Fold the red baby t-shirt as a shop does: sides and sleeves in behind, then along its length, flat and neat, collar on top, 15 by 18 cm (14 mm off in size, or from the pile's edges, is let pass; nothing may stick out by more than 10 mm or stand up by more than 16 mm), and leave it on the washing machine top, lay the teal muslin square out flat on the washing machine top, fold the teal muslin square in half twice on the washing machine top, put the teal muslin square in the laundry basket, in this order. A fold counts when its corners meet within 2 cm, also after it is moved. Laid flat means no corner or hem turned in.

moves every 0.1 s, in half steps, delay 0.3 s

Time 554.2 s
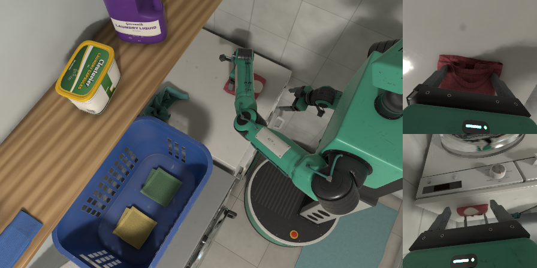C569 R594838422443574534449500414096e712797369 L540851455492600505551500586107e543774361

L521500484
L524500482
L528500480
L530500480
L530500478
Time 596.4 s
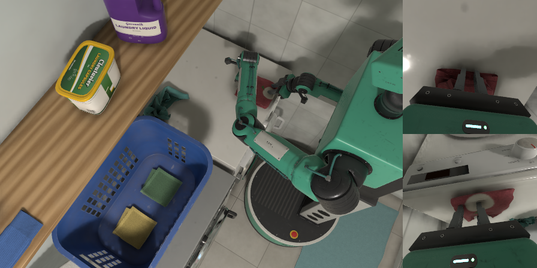C569 R580846439447579532449500414031e694813385 L546851451494600504551500586020e541778357

hold
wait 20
R498498500500500502500
R496494502 L502500498500498502500
R496488502
R498482500500502500506 L500500498500500500500
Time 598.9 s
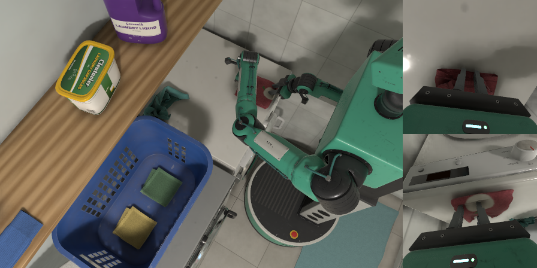C569 R580846439447579531449500414031e695812385 L546851451494600504551500586020e541778357

R498476500
R500474498500500500514 L500500496
R500474496498500498500
R501474492498500498514
R499474488
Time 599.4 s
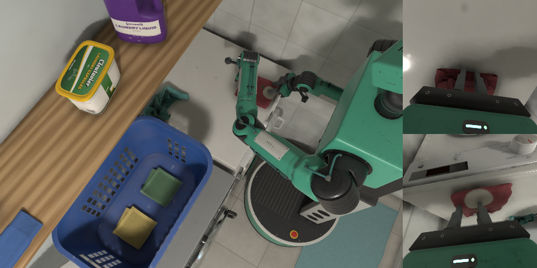C569 R580841440447579531449500414051e693813386 L546851451494600504551500586020e542778358

R501476486500500498514
R501478484
R501478482500500498511
R502480480
R504482480498500498508
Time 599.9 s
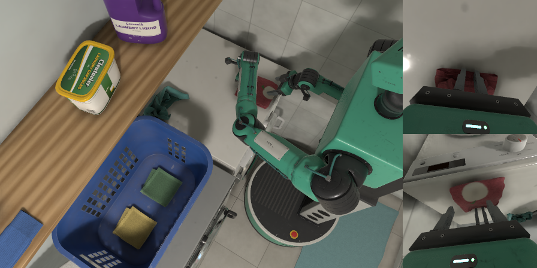C569 R580835437448580531448500414089e692814385 L546851451494600504551500586020e542778358

R503486482
R501488484
R501492488
hold
hold
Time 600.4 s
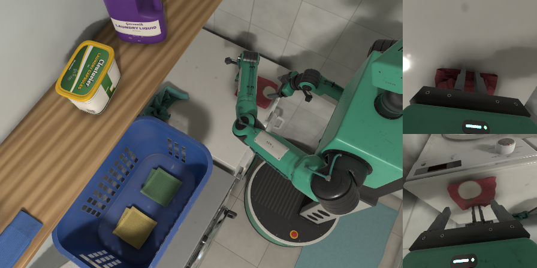C569 R580831433449581530448500414098e691814382 L546851451494600504551500586020e542778358

hold
L500486498
L500472498
L500460498
L502454496500500500521
L504450494502500504500
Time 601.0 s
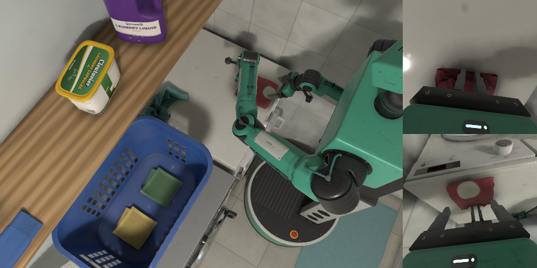C569 R580831433449581530448500414098e691814382 L546850451494600504551500586020e541777357

L509448493503500506526
L515450489505500508500
L519450486505500508518
L526452482505500508500
L532454479503500508516
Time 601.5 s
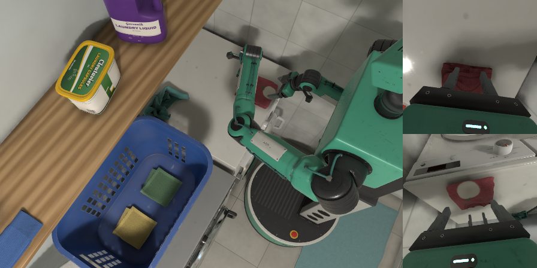C569 R580831433449581530448500414098e691813382 L548837450490599506551500586060e535775355

L534458477503500506500
L534464477503500506511
L532470477503500506500
L528476480
L517486487502500502500
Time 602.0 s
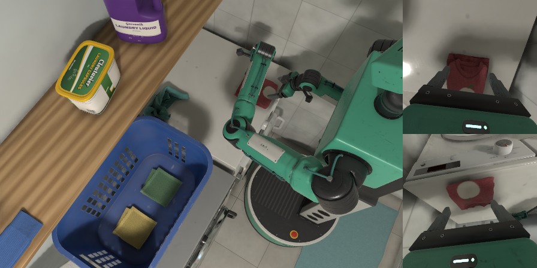C569 R580831433449581530448500414098e691813382 L556826445483598510551500586106e532774352

hold
hold
hold
Le506508499
Le523530494
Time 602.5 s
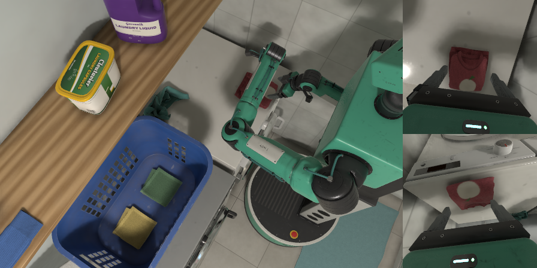C569 R580831433449581530448500414098e691814382 L559823443480597511551500586106e531774352

Le537548491
Le543552490
Le547550492
L500500496e541540493
Le522520498
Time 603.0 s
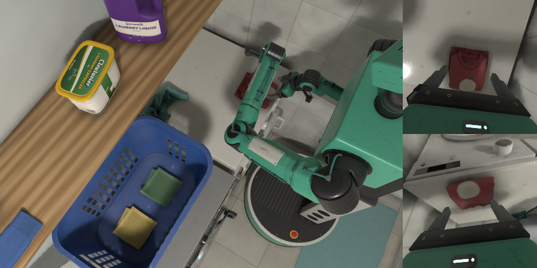C569 R580831433449581530448500414098e691813382 L560823443481597511551500586106e537782350

hold
hold
L501496488504496504497
L500494476507492507496
R500498496 L501494468509488507500
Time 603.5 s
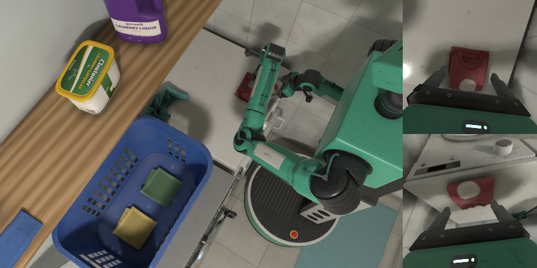C569 R580831433449581530448500414098e691813382 L560823443481597511551500586106e543788349

L503494466511488507497
L501496464511486509500
R500498498500498500497 L501496462513484509497
L501496460513484509500
L502496456513484511496
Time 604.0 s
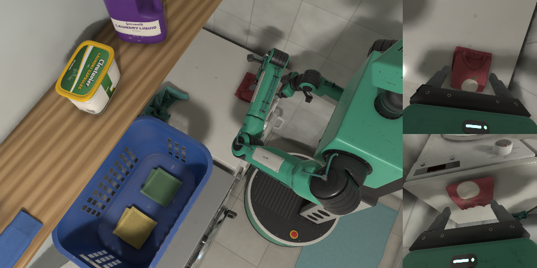C569 R580831432449581530448500414098e691813382 L560822436474595517544496590099e541792342

L500496454515482511500
L498498452515480511496
R498498496 L498498452517480509500
R498498498500500498500 L498498450517478507497
R496498498 L496500448516476503500
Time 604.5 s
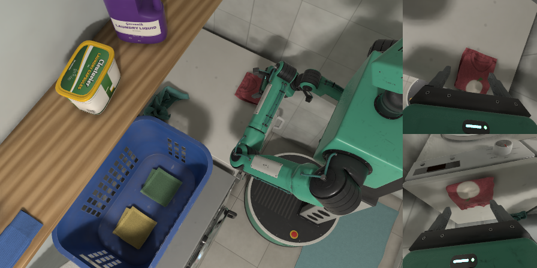C569 R580831433449581530449499414095e691813382 L560821426462589524530487595088e539798331

R494498500500500498497 L496502448516476499496
R490500501498500498500 L498502448518476498500
R486498503498500498500 L499502446518474498496
R484498503498500498500 L497504446518474498500
R484500503 L495504445518474498496
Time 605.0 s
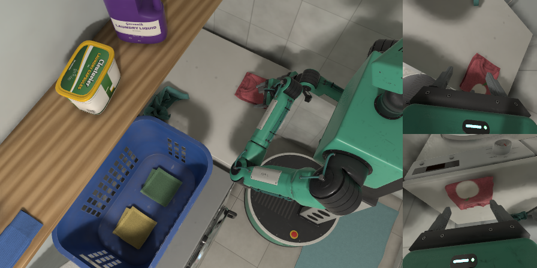C569 R579831433450582529449500414092e688815383 L559821411453583529508471595081e540804318

R482500502500500498500 L494504447520474496500
R482498504500500496497 L492504449520474496497
R480498504498500496500 L490502449518474498500
R480500502 L486502453518476496496
R482502502 L484502454517476491500
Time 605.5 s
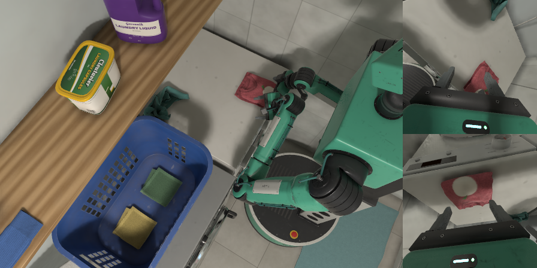C569 R574831434452583528449500414089e681818386 L557823398448579532484454588070e543810303

R484502503498500498500 L484500454517478487497
R484504503 L486498455517480485500
R484508503498500498497 L484500456515482485496
R484512503500500498497 L483500460515482485500
R484514503500500498500 L483500460515482485500
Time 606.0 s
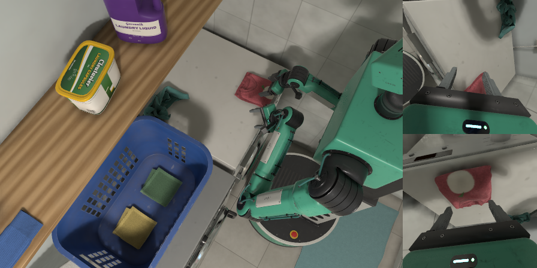C569 R569832435454585527449500414089e674820388 L553823387448579534465445575063e547812287

R486514503 L485498463515484485500
R486514503498500498500 L485500463515484487495
R486514501 L485500467513484489500
R486514501 L485498469513486489500
R488514501 L486498471511488489500
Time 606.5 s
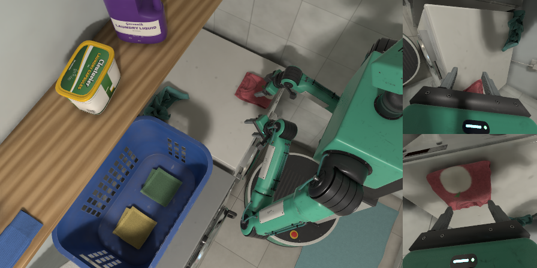C569 R564836436455585526449500414086e670821389 L549823377454581537446441560054e549812272

R488512503498500498500 L488498473511488489496
R488512503 L490498477511488491500
R490510501 L490498481509490493500
R496506500 L495498488
hold
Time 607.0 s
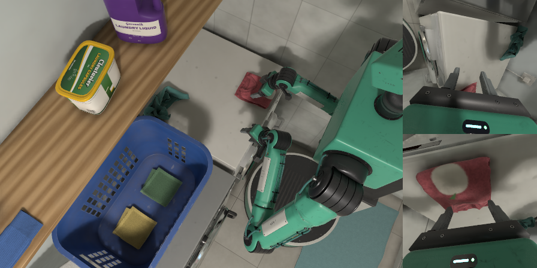C569 R560839436457586525449500414086e666821390 L545823369457581540433442546050e551810260

L502500500500500500500
hold
L502498500
hold
hold
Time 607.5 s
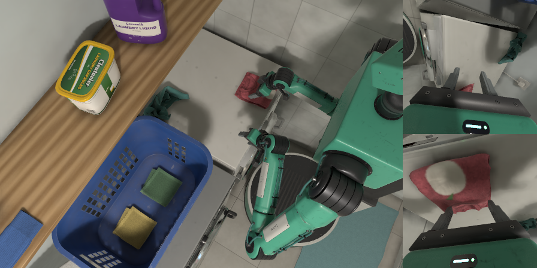C569 R559841437457587525449500414086e665822390 L543823367458581541430442542050e552809258

R504498500
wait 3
R502500500
R502504500
R502506500
R502508500
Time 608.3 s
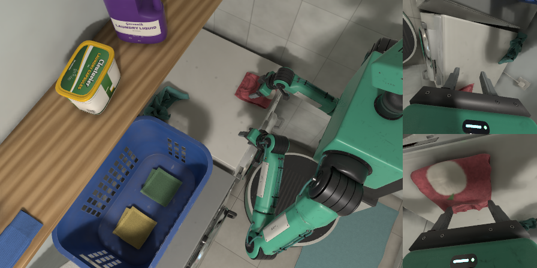C569 R559841437457587525449500414086e666821390 L543823367458581541430442542050e552809258

R502508500
R502510500500502500500
R502510500
R502510500
R502510500500500500497
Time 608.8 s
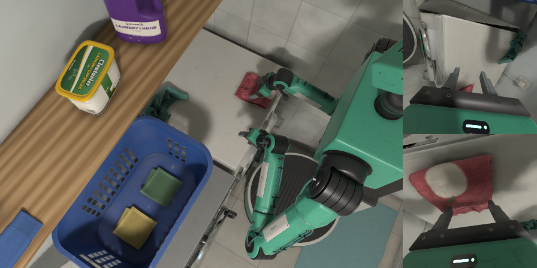C569 R559843437457587525449500414086e666821390 L543823367458581541430442542050e552809258

R502512500
R502512500
R502510500
R502508500
R502510500
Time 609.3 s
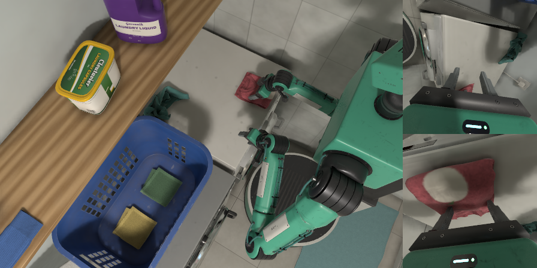C569 R559847437457587526449500414083e667821390 L543823367458581541430442542050e552809258

R502510500
R502496500500500500503
hold
hold
hold
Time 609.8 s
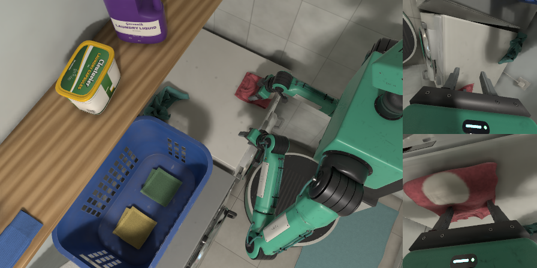C569 R559847437457587526449500414086e667821389 L543823367458581541430442542050e552809258

hold
hold
R502500500500500500497
hold
hold
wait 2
